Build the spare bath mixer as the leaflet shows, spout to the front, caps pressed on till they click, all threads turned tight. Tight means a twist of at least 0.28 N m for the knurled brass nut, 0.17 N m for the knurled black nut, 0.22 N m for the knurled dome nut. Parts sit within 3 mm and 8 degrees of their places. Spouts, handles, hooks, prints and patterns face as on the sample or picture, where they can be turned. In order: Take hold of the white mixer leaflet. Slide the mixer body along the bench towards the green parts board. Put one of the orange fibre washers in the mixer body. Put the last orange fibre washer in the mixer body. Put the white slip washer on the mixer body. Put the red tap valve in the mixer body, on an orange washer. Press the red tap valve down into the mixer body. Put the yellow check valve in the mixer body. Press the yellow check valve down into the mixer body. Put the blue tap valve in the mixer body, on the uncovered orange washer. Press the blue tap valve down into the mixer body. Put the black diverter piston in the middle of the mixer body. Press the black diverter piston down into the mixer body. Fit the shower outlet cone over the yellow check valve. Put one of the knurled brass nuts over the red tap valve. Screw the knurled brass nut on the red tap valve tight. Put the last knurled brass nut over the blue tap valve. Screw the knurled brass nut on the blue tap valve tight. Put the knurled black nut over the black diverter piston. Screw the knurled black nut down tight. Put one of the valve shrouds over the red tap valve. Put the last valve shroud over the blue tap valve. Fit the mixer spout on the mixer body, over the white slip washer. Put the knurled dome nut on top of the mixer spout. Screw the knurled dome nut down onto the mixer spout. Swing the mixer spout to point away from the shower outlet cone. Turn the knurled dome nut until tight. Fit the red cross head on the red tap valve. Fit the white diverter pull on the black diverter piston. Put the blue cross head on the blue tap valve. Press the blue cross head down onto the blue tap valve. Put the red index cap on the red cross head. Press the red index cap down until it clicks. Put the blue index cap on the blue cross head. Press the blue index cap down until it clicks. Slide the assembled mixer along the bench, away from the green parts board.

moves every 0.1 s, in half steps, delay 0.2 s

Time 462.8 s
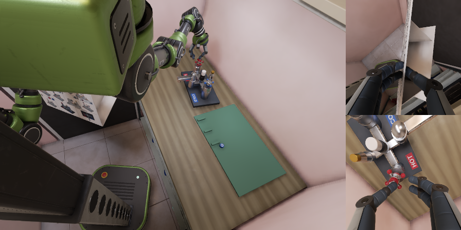C555 R548659473502600500401502516023t500478646i512519647m488518647e503601394 L368648401471596498536513592000t500507644i512494646m488493646e367650322

R500434493t500505499e501446498 L502434494e503444510
R497436493t500509498e502442501 L497438493e501444506
R496442495t500509498e500440503 L496444495e500446503
R497446498t500505498e501438506 L497446498e500446503
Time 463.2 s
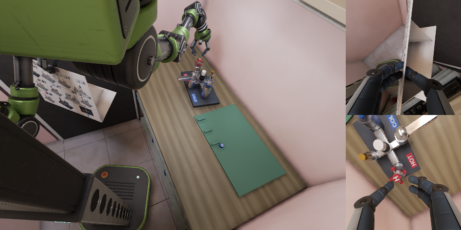C555 R549650472501600500401501516027t500475647i512519647m488518647e503592393 L369637401471596498536513592000t500507644i512494646m488493646e367640323

R497446498e500440503 L498446499e501446506
R500446497e500440503 L500446500e500446503
R500446497e500440503 L501446498e500446503
R499446494e500440503 L500446497e500446503
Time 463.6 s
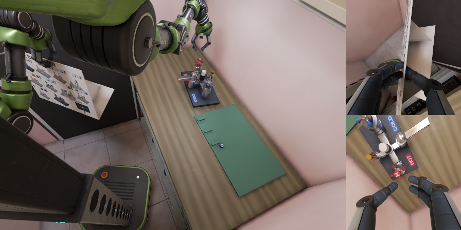C555 R549642472501600500401501516022t500480645i512519647m488518647e503585393 L369629401471596497536513592000t500507644i512494646m488493646e367633323

R498448496e500440503 L498450496e500446500
R498458496e500442503 L498458496e499448494
R498474496e499458504 Le499466492
hold
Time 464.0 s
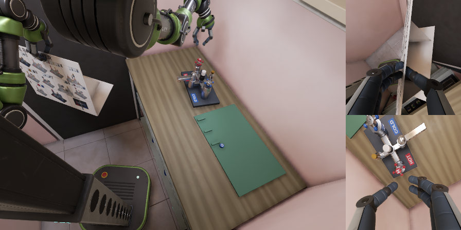C555 R549634472500600500401500516022t500480645i512519647m488518647e503577393 L369621401471596497536513592000t500507644i512494646m488493646e367624323

hold
hold
Li500524485m500523487
hold
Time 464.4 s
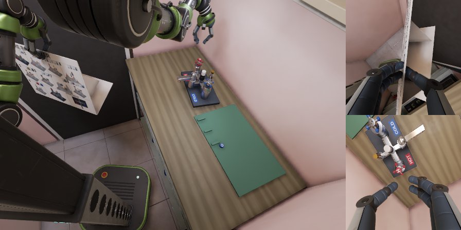C555 R549632472501600500401501516022t500480645i512519647m488518647e503572393 L369619401471596497536513592000t500507644i512494646m488493646e367620321

hold
R510502480508520499500t500496500i500504500m500505499
R522508462516540494500
R540516440525564493500m500504500
